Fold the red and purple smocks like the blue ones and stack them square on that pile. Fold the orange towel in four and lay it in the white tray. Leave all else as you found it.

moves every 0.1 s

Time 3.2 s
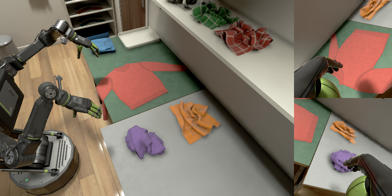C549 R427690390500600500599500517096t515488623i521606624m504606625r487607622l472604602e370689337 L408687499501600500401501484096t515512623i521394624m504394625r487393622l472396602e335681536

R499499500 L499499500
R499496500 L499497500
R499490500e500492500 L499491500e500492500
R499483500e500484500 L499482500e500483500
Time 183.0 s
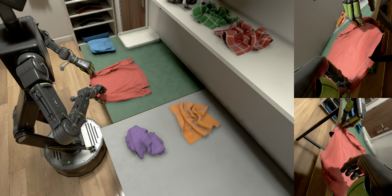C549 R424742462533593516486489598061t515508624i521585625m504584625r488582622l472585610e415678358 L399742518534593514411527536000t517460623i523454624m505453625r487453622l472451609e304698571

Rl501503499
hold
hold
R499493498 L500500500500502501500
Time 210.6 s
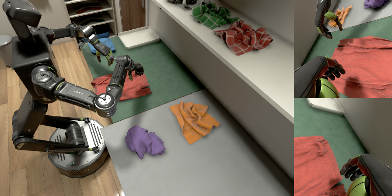C549 R479713481502600499547500588045t515517624i521577625m504577625r488577622l473579609e453670387 L429711516499600500407499538062t515492624i521415626m504415625r487415622l472412609e364693581

R489492465499487499500 L514491511500491499500
R486493464499486498500 L513492511500491499500
R485493465499486498500 L513494512501491500500
R486494469499488498500 L512495511501492500500
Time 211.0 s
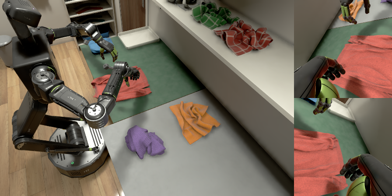C549 R473711465506600499528499596045t515517624i521577625m504577625r488577622l473579609e446668371 L436709521500600500403500525062t515492624i521415626m504415625r487415622l472412609e366691580

R487496474499490498500 L510496509500493500500
R490498480499492498500 L507497507500494500500
R493498487499495499500 L504498505500496499500
R495499494499497500500 L502499502
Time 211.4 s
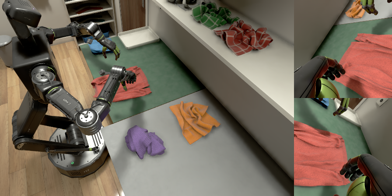C549 R470710458509600499518500598045t515517624i521577625m504577625r488577622l473579609e440668363 L439708523500600500402500517062t515492624i521415626m504415625r487415622l472412609e368690580

hold
R499499500
hold
L498499500
hold
R498499501
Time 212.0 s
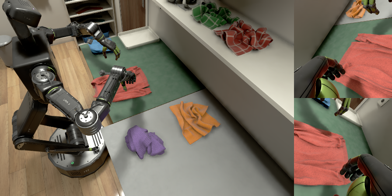C549 R470710457509600498517500599045t515517624i521577625m504577625r488577622l473579609e439668363 L439708523500600500402500517062t515492624i521415626m504415625r487415622l472412609e368690580

R498499502 L498499501
hold
hold
hold
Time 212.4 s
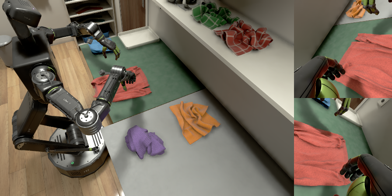C549 R470710458509600498517500599045t515517624i521577625m504577625r488577622l473579609e440668363 L439708524500600500402500517062t515492624i521415626m504415625r487415622l472412609e367690580

R495500500500499500500 L506500496500498500500e508497497
R491502500500498501500 L514501492500497500500
R486504500501497503500 L523502488500495500500
R483505500501496503500e497498496 L529504485501494500500
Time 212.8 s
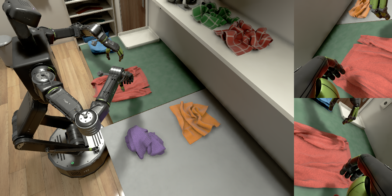C549 R465712458506600499514500599045t515517624i521577625m504577625r488577622l473579609e439668362 L447709519500600500401500512062t515492624i521415626m504415625r487415622l472412609e374690577

R482506500500496503500 L530506483501494500500
R481506501500496503500 L529506483500494499500
R481507502500495502500 L528507483500493499500
R481508501500495502500 L527508482500493499500
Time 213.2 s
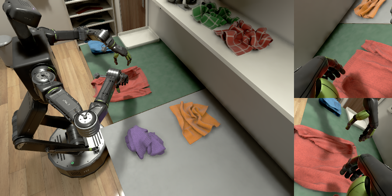C549 R457715458502600500507500600045t515517624i521577625m504577625r488577622l473579609e438668361 L460712511499600500400499502062t515492624i521415626m504415625r487415622l472412609e386691566

R481508501500495502500 L527509481500494499500
R482508502500495501500 L526509481500494499500
R482508502500496501500 L524509481501494499500
R481509502500496501500 L523510481501494499500
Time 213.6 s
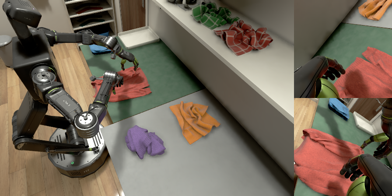C549 R450719459500600500500500600045t515517624i521577625m504577625r488577622l473579609e438669361 L472717503499600500400499493062t515492624i521415626m504415625r487415622l472412609e395691555

R482509502500495500500 L523511480500494499500
R482509502500495500500 L522512479500495499500
R482510502500495500500 L521513479500495499500e514498472
R482511502500495500500 L520515479500494498500e514493474
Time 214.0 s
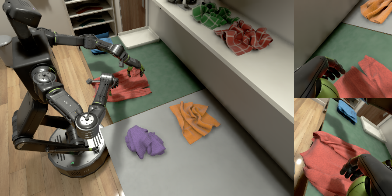C549 R442724459500600500492500600045t515517624i521577625m504577625r488577622l473579609e438671361 L482723493500600500401500484062t515492624i521415626m504415625r487415622l472412609e402691542

R482512502500495500500 L520516478500494498500e514487474
R482512503501495500500 L519517478500495499500e514484472
R484511502500496500500 L516515481500495499500e511487473
R486509502500497500500 L513513484500496498500e508492475
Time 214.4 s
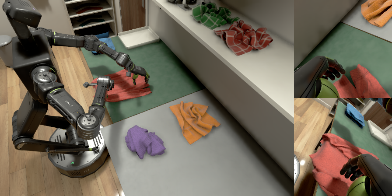C549 R435730460500600500485500599045t515517624i521577625m504577625r488577622l473579609e438673362 L491731484500600500403500477062t515492624i521415626m504415625r487415622l472412609e408685530

R489507502500497500500 L509510487500497498500e506494479
R493504501500498500500 L506506491500498499500e504495483
R496502501 L502503496e502497491
R498500501
